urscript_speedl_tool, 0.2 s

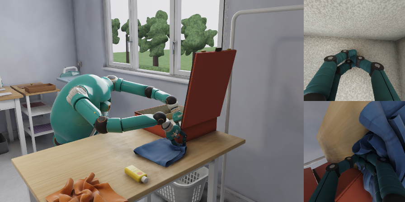R 178 596 1334, 61 75 27, -71 66 -24, 0, tips 0 2 142, 12 13 146, -12 16 149. L 208 604 1508, 37 83 -42, -76 1 -65, 0, tips 0 -2 141, 12 -3 144, -12 9 137. Base. Camera 624, 0 25 97, 100 1 0

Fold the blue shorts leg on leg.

speedl(in_tool([0.007, -0.001, 0.001, -0.01, 0.02, -0.01]), a=5) # right
rq_move(254) # right
set_thumb([0.000, 0.000, 0.000]) # right
set_index([0.000, 0.000, 0.000]) # right
set_middle([0.000, 0.000, 0.000]) # right
speedl(in_tool([-0.003, 0.001, 0.005, 0.00, 0.00, 0.00]), a=5) # left
rq_move(254) # left
set_thumb([0.000, 0.000, 0.000]) # left
set_index([0.000, 0.000, 0.000]) # left
set_middle([0.000, 0.000, 0.000]) # left
set_base([0.000, 0.000, 0.00])
